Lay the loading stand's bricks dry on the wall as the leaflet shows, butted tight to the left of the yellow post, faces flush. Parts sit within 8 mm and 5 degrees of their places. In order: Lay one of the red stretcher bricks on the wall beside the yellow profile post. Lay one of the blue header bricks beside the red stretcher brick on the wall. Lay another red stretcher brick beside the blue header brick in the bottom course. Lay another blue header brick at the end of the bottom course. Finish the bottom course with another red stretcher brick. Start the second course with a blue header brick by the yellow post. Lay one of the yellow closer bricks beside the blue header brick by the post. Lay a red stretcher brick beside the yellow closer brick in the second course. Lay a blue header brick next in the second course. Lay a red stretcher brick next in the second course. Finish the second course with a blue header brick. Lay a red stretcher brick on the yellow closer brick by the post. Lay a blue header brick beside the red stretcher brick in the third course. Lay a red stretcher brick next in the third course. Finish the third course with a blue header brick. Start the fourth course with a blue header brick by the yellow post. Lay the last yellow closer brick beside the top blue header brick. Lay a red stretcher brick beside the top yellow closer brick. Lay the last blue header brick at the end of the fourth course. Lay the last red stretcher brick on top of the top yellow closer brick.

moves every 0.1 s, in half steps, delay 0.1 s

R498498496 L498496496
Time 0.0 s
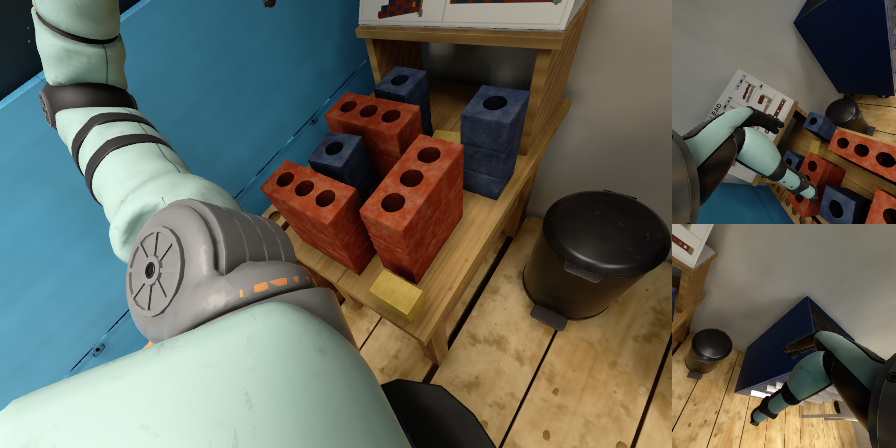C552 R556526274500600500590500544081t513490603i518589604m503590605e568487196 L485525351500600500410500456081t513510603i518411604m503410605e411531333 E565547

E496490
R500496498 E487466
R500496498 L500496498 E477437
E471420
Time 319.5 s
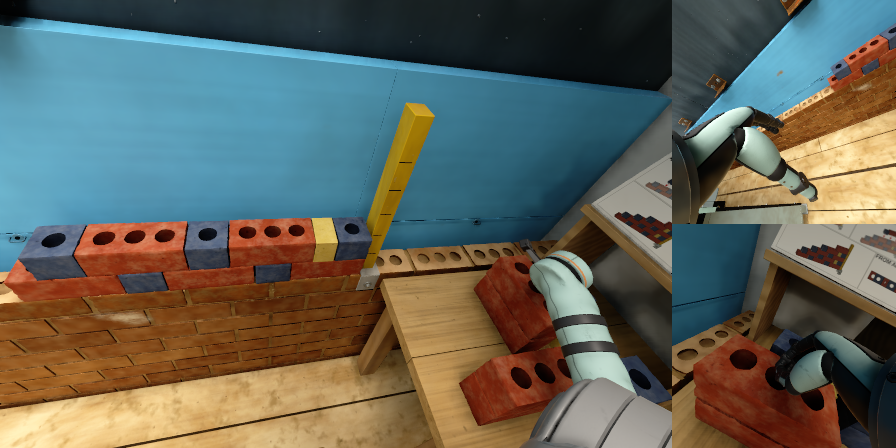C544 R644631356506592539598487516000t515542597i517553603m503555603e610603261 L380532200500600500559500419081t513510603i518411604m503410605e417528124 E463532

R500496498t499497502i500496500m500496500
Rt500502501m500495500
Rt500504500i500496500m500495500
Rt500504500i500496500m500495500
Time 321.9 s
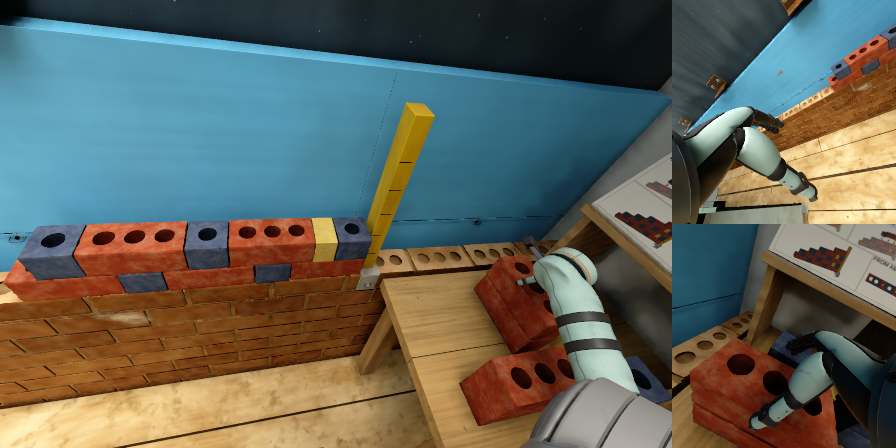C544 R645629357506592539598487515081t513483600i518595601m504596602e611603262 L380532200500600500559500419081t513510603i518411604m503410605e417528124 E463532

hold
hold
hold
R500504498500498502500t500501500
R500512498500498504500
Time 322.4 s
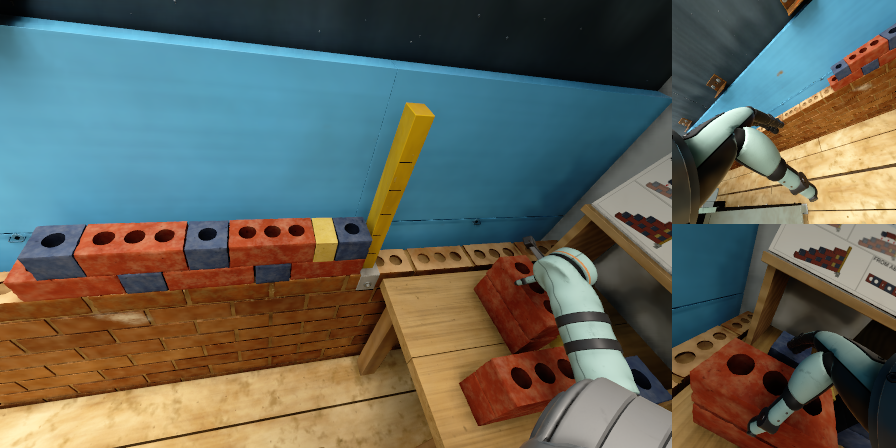C544 R645629357506592539598487515081t512481599i518597600m504597601e611603262 L380532200500600500559500419081t513510603i518411604m503410605e417528124 E463532

R502520498498498504500
R502526498498498504500
R500526498
R500524498t500499500
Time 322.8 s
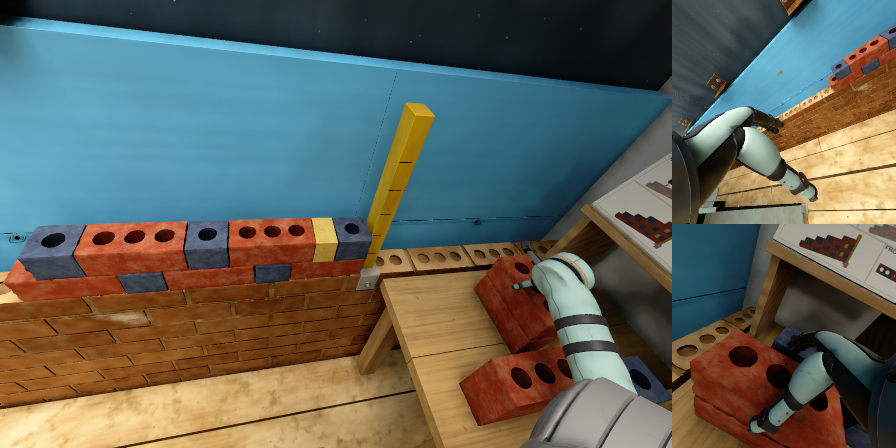C544 R645634356503592538598490517081t513483599i518597600m504597601e610603261 L380532200500600500559500419081t513510603i518411604m503410605e417528124 E463532

R500520500
R500512500
R502504498
hold
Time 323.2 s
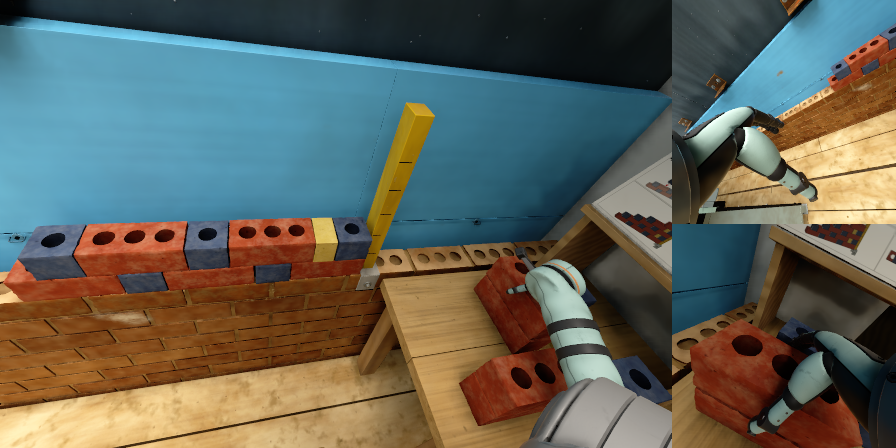C544 R645638357503592538598490517081t512482599i518597600m504597601e609604261 L380532200500600500559500419081t513510603i518411604m503410605e417528124 E463532

hold
Rt500503502i500497502m499498502
Rt500505503i500495503m499496503
Ri500494504m499495503
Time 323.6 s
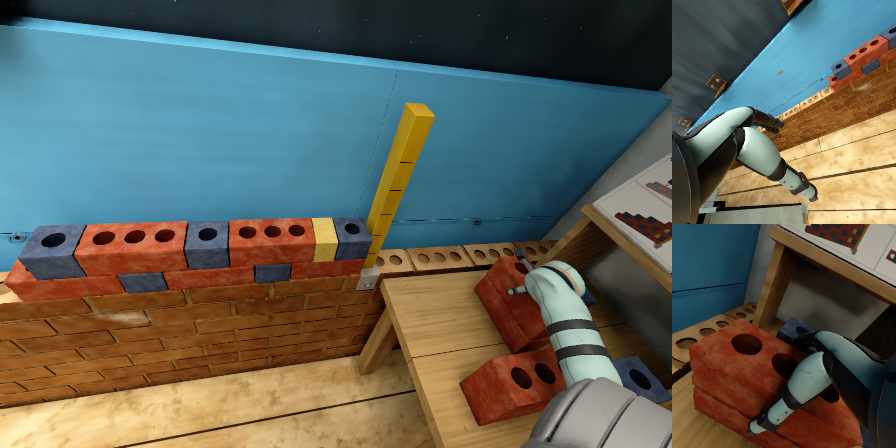C544 R645639356503592538598490517081t512483600i518596600m504596602e609604261 L380532200500600500559500419081t513510603i518411604m503410605e417528124 E463532

R500498500t500508503i500499500m500494503
Rt500508503m500494502
Rm500494501
Rt500499500i500497501m500499500
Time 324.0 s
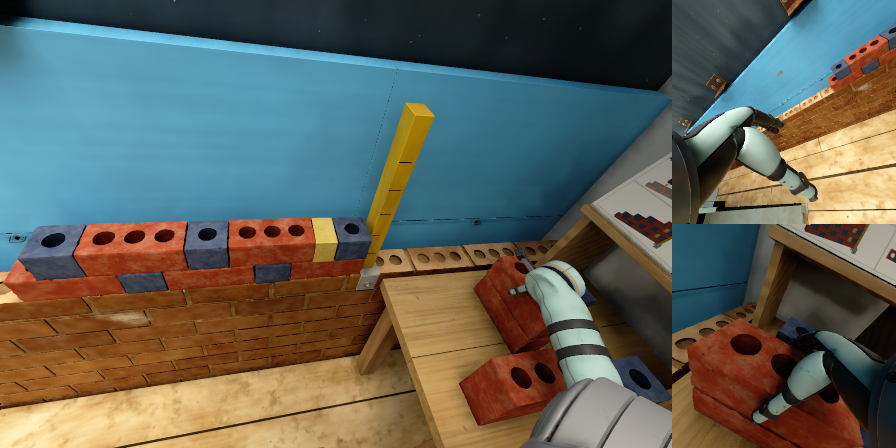C544 R645639356503592538598490517081t512490603i518595601m503591605e609604261 L380532200500600500559500419081t513510603i518411604m503410605e417528124 E463532

Rt501513503i499488504m500493501
Rt501530503i499479506m500487502
Rt502542501i499473505m500483501
Ri499473505m500483501
Rt501534500i499472505m501481501
hold
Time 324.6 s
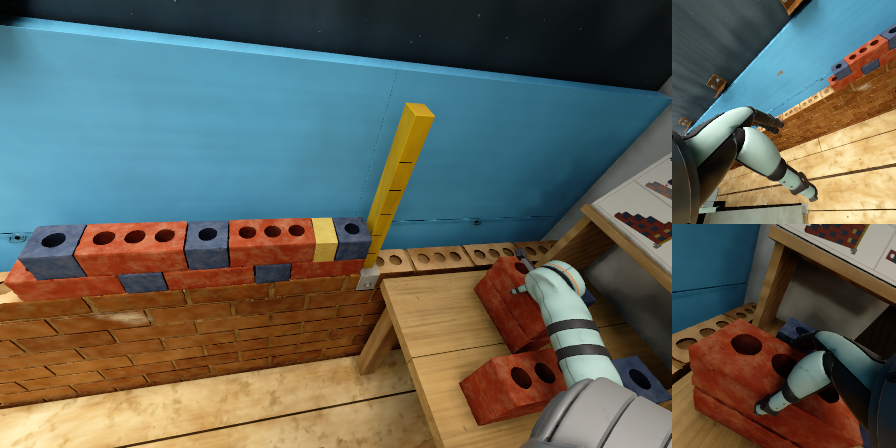C544 R645639357503592539598490517081t513497605i518592602m503591605e609605262 L380532200500600500559500419081t513510603i518411604m503410605e417528124 E463532

Rt501533499
R500502500
hold
R500502500
hold
R500502500
R500504500
hold
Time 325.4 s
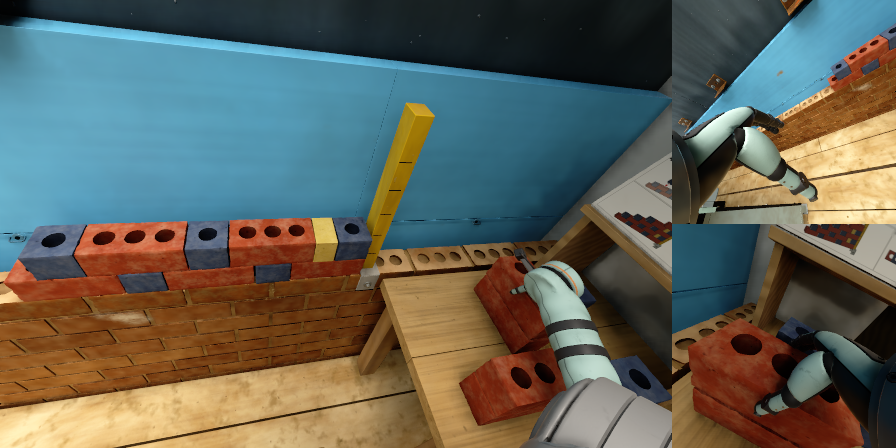C544 R645639357504592539598489516081t513497605i518593602m503591605e609605262 L380532200500600500559500419081t513510603i518411604m503410605e417528125 E463532

hold
R500500500
R500494500
R500488500
R500482500
R500476498
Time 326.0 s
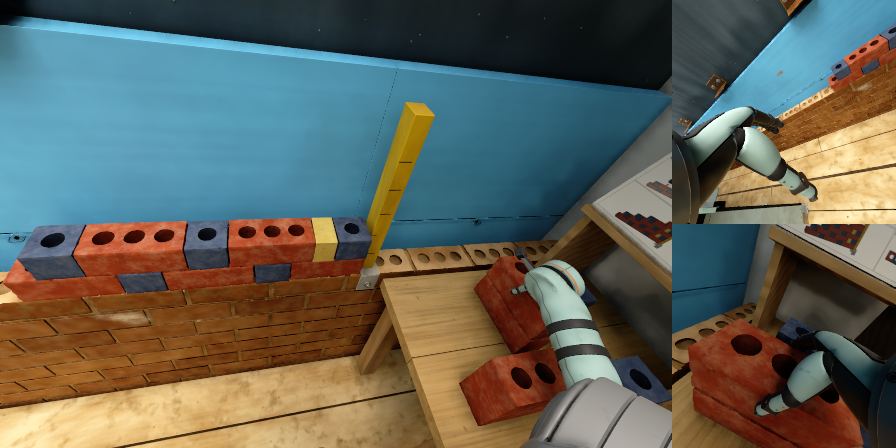C544 R645638356504592538598489516081t512497605i518592602m503590605e609605261 L380531200500600500559500419081t513510603i518411604m503410605e416528124 E463532

R500470498e512488499
R498466498
R498466496t503538500i500475504m501485501
hold
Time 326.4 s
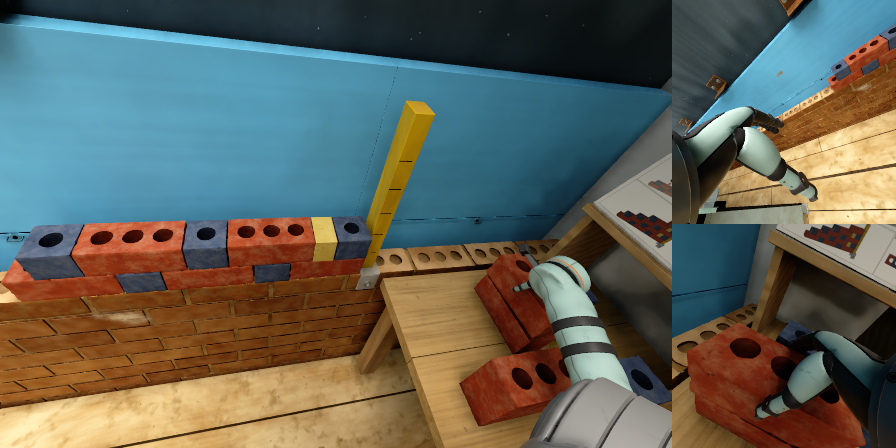C544 R644636356503592538598490516081t511495604i517590603m503589605e610603260 L380531199500600500559500419081t513510603i518411604m503410605e416528123 E463532

hold
R498472492
Rt504540498m501478499
Rt503538497i499479502m501475499
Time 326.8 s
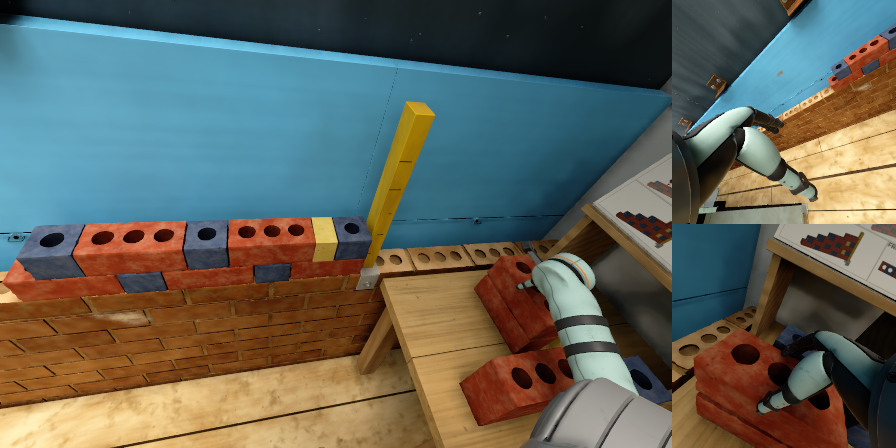C544 R644632356503592539598490517062t511505606i517572606m503587606e611603261 L380531199500600500559500419081t513510603i518411604m503410605e417528124 E463532

R506508498t502526494m500489498
R504504500t500498500i500502501m500505500
R502484498t498467502i501525496m500521498
R500456498t497448497i501534493m500528496
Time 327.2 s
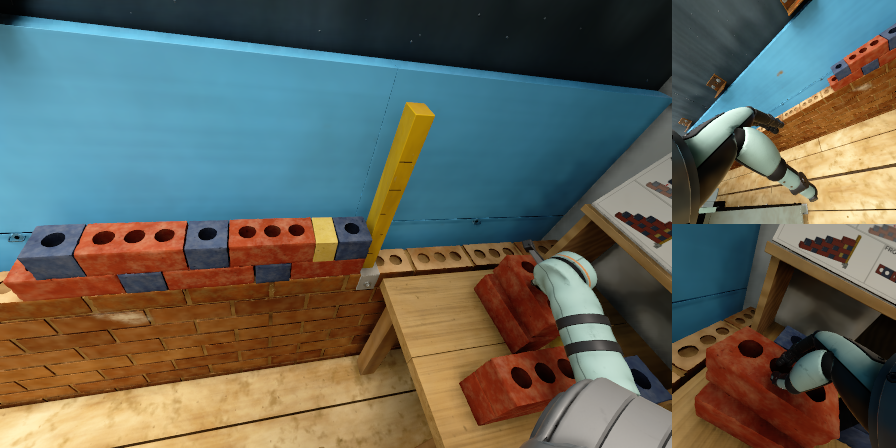C544 R645631356503592539598490517024t514532604i517563608m503572605e611603261 L380531200500600500559500419081t513510603i518411604m503410605e417528124 E463532

R498434496500498500500t499455493i501531490m500523495
R498418492500488500500t500472492m500513496e526468491
R497410490500476500500t501488495
R497414486500468500500
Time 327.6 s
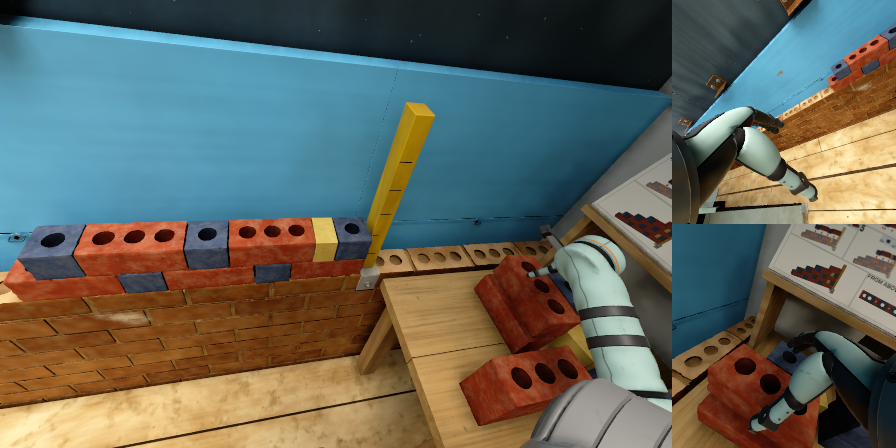C544 R644617355501592539597490523081t512482599i518598599m503599600e614599261 L380532200500600500559500419081t513510603i518411604m503410605e417528124 E463532

R497426484500464500500
R493436480502462500500
R491444474502462502500
R488454467500462502500
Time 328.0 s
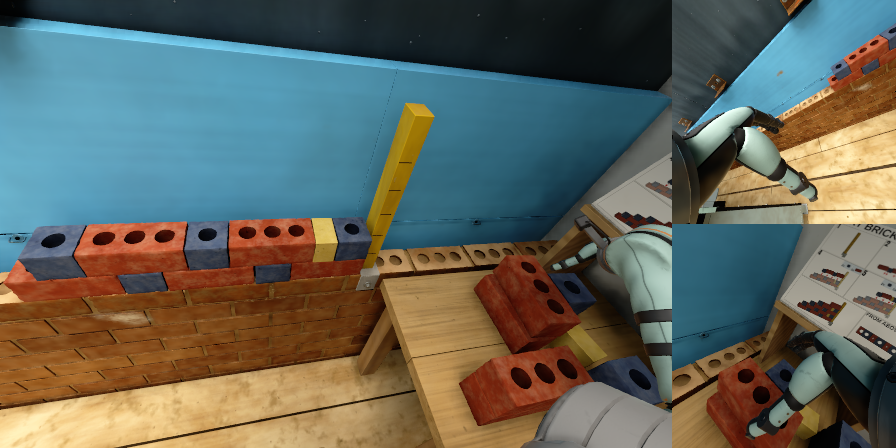C544 R642602352490592538587489549081t513480598i518600598m503600600e621590254 L380532200500600500559500419081t513510603i518411604m503410605e417528124 E463532

R486466461500462500500
R484482457502464500500
R482496453502464500500
R482506453500462500500
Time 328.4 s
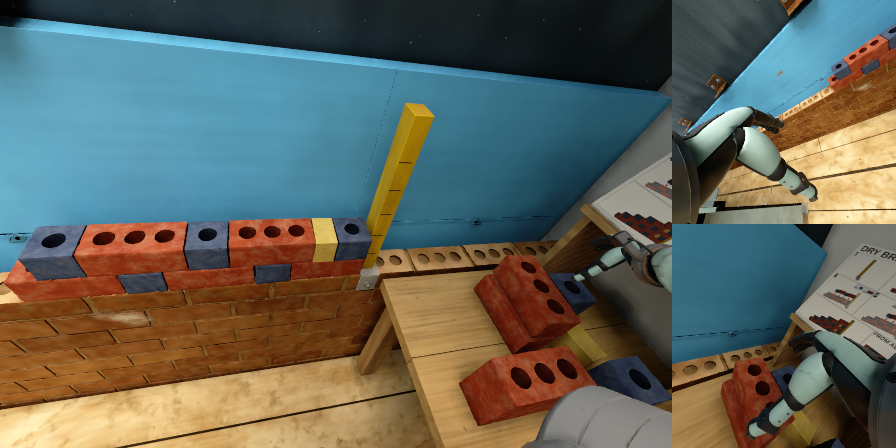C544 R639596343481592534569489571081t513480598i518600598m503600600e623585244 L380532200500600500559500419081t513510603i518411604m503410605e417528124 E463532

R484514455500462502500e484510461
R484520457500462502500
R484526459500462502500
R486528459500464502500
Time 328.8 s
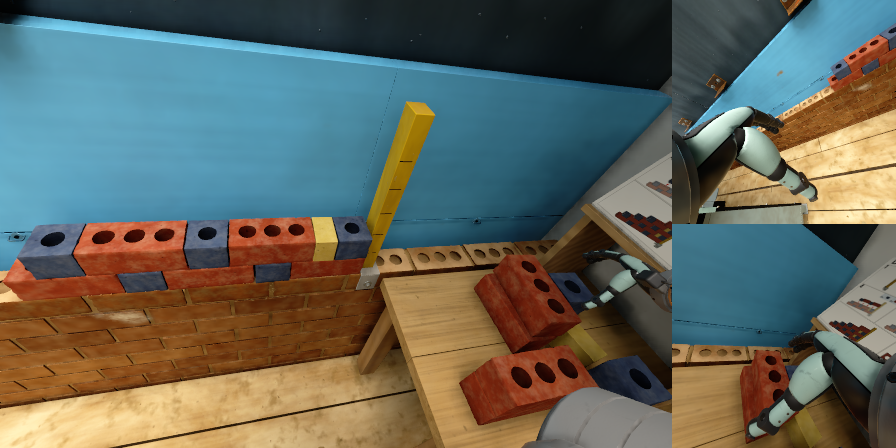C544 R635599333472592527546488588081t513480598i518600598m503600600e620586234 L380531200500600500559500419081t513510603i518411604m503410605e417528124 E463532

R486530459500464500500
R484532459500462500500
R484536459500462502500e483516489
R484540457500462502500e484518491
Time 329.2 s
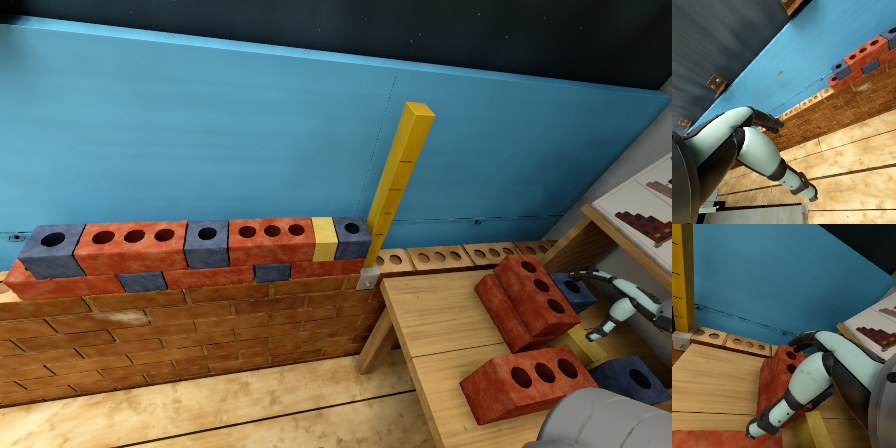C544 R631606324466592519519487597081t513480598i518600598m503600600e617588229 L380531200500600500559500419081t513510603i518411604m503410605e417528125 E463532

R484544455500464500500e483514487
R479550451498464500500e481516487
R477556447498466500500
R479558449498478500500
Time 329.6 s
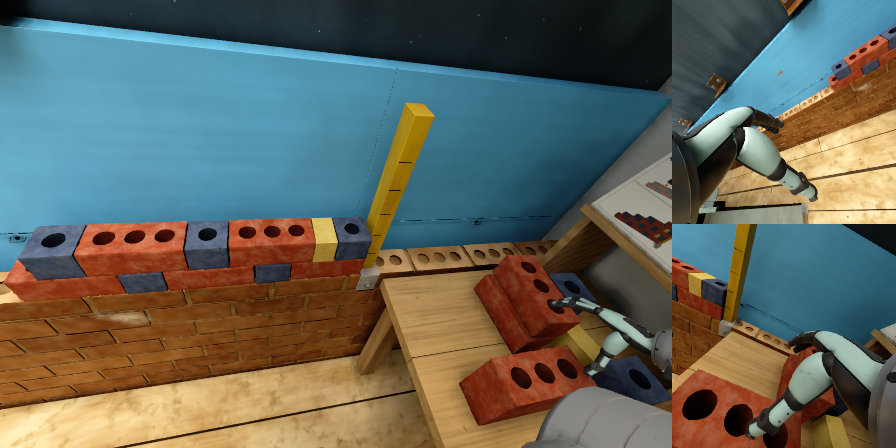C544 R627617313462592509491487599081t513480598i518600598m503600600e612593226 L380532200500600500559500419081t513510603i518411604m503410605e417528125 E463532

R484552455
R488538469
R493524484
R498512494
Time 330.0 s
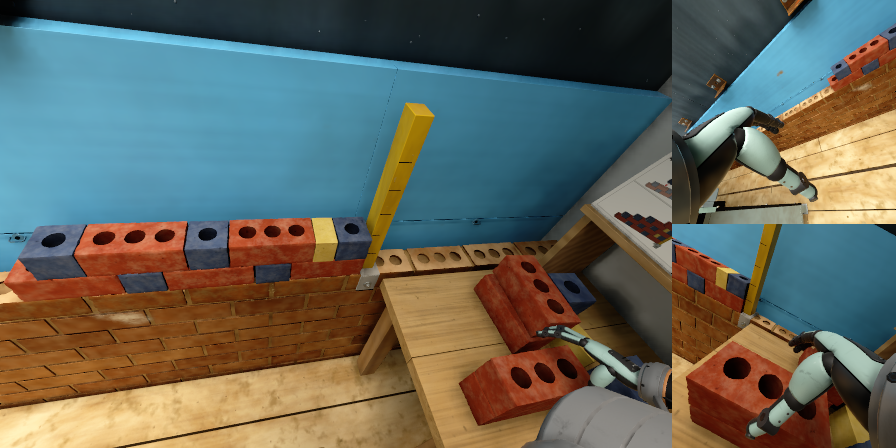C544 R624627305462592506485487598081t513480598i518600598m503600600e606597221 L380532200500600500559500419081t513510603i518411604m503410605e417528125 E463532

hold
hold
hold
R500504500
R500514500502500502500
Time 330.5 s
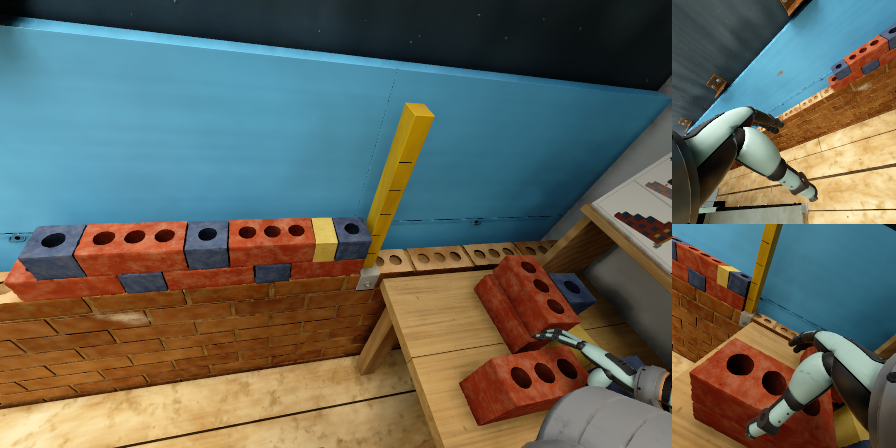C544 R624629304462592506485488598081t513480598i518600598m503600600e605598221 L380532200500600500559500419081t513510603i518411604m503410605e417528125 E463532

R500530502
R498540502
R498540500e485524515
R500534500500498500500
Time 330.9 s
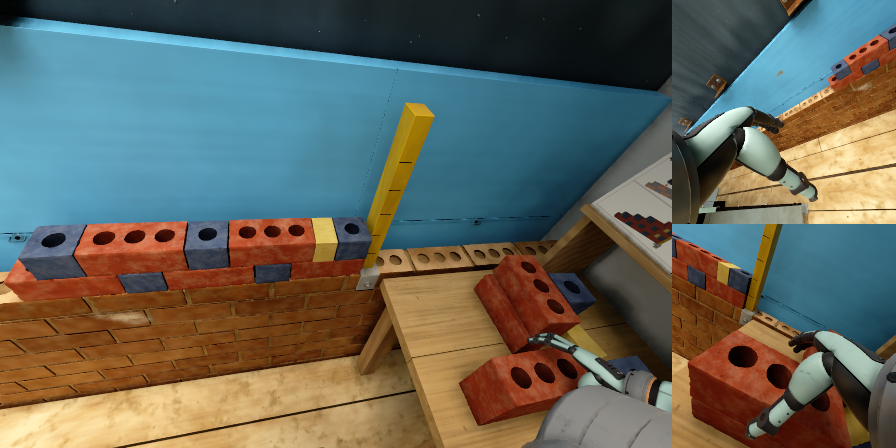C544 R624635305461592507485487598081t513480598i518600598m503600600e603601222 L380532200500600500559500419081t513510603i518411604m503410605e417528125 E463532

R500524500
R502514500
R502506500
hold
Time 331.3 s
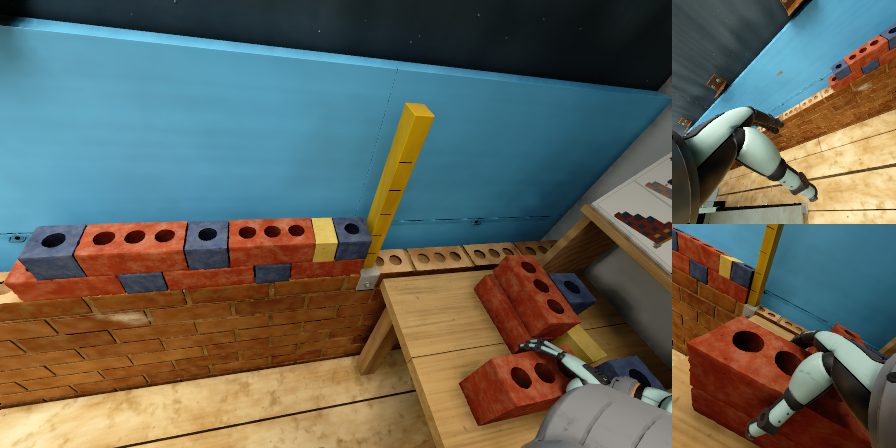C544 R624641305460592506484487598081t513480598i518600598m503600600e601604224 L380532200500600500559500419081t513510603i518411604m503410605e417528125 E463532

hold
Rt500502501i500498502m500497502
Rt500505503i500495503m500495503
Ri500494503m500495503
Rt500500499i500499500m500495503
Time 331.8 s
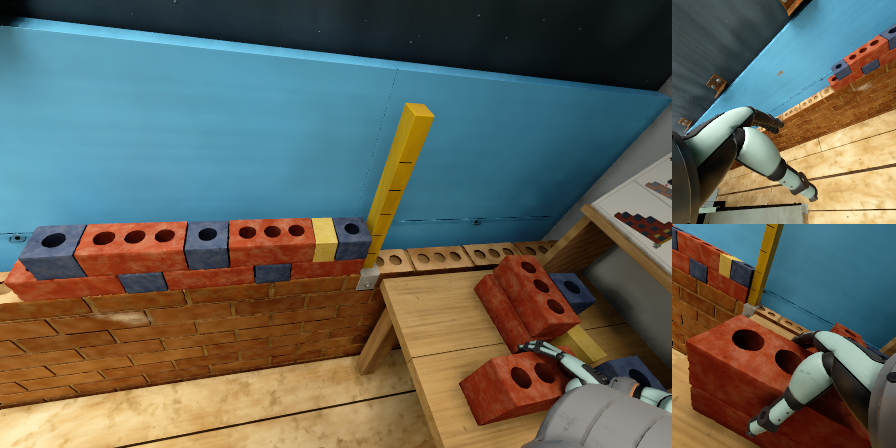C544 R624641305461592506484487598081t513482600i518598599m503596602e601604224 L380532200500600500559500419081t513510603i518411604m503410605e417528125 E463532

Rt500498498m500495503
Rm500495502
Rm500495501
Rt500505502i499496501m500498500
Rt500520506i499487505m500493501
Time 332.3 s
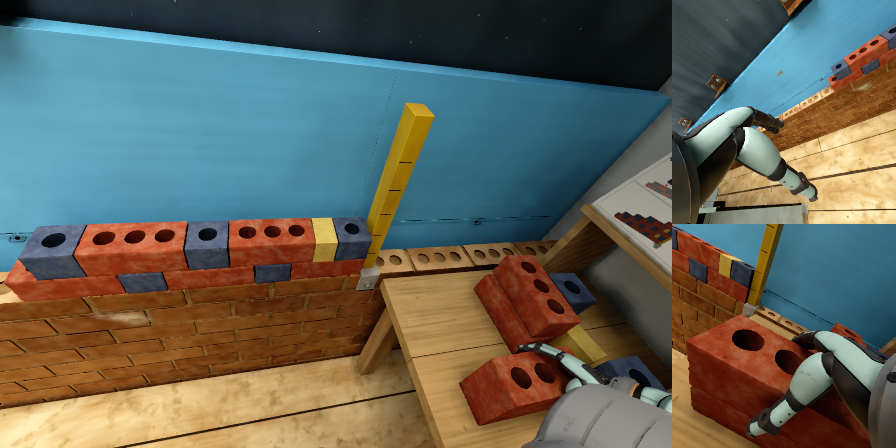C544 R624641305461592506484487598081t513480598i518598599m503590605e601604224 L380532200500600500559500419081t513510603i518411604m503410605e417528125 E463532

Rt501533507i499479506m500487501
Rt502533504i499477505m500484501
R500500498t502528502i499475505m500481501
Rt502528502i499475505
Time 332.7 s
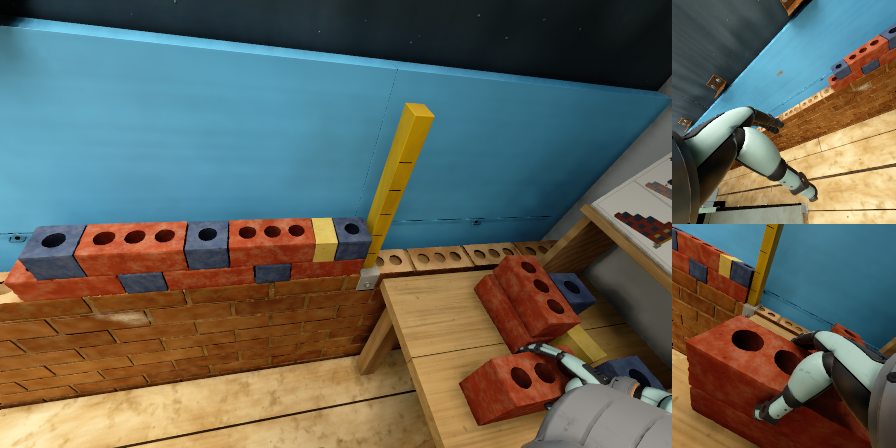C544 R624641305461592506484486598081t512494603i518592601m503588605e601604224 L380532200500600500559500419081t513510603i518411604m503410605e417528125 E463532

R500502498
Ri499477505
R500504496
hold
R500506498
hold
R498508496
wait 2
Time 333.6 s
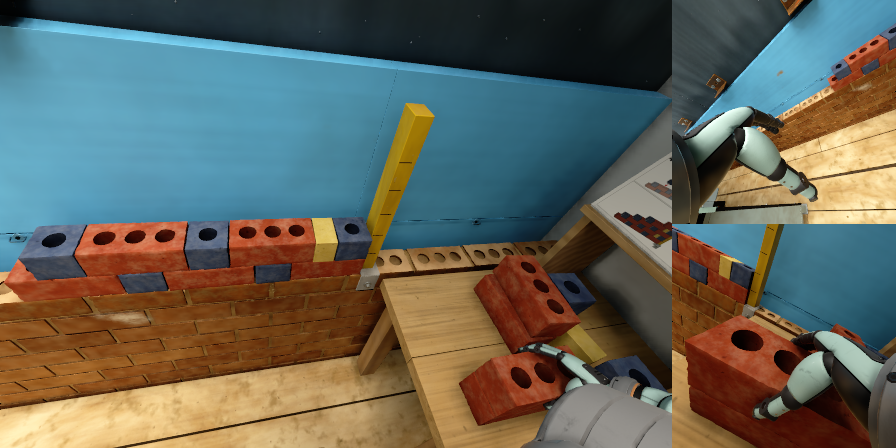C544 R624641305460592507484486598081t513494604i518593601m504587605e601604225 L380532200500600500559500419081t513510603i518411604m503410605e417528125 E463532

R500502498
R498496498
R498490498t501527501m500481501
R500484498
R500476498
